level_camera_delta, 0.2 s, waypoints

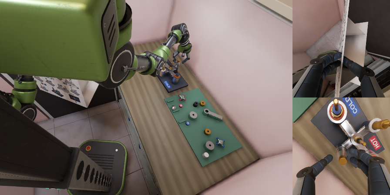R 299 683 803, -3 100 2, -99 -3 16, 41, tips 0 -30 146, 12 28 147, -12 29 147. L -517 599 605, -29 96 -2, 37 13 92, 0, tips 0 7 144, 12 -6 146, -12 -7 146. Base. Camera 1671, 7 82 56, 100 -8 0

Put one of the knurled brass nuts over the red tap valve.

R520466474500501500502t500499500i500501500m500501500 L500499500500500500500t500475485i500524486m500522488 B500500500
